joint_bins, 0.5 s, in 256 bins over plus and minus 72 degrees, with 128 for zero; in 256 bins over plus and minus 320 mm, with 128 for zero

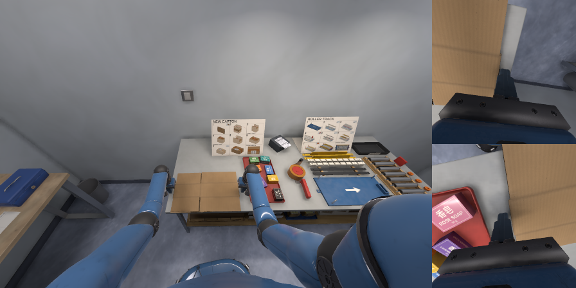R joints 9 14 71 6 -85 0, 517 -260 42, 2 10 -99, 15 98 10, 0. L joints -1 30 47 0 -77 -8, 591 207 41, 0 0 -100, 16 99 0, 0. Torso joints 825. Base. Camera 109 -13 933, 69 -12 -72, -17 -99 0

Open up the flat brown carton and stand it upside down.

127 129 119 128 136 129 1 129 134 110 128 141 126 0 128 128 128 128
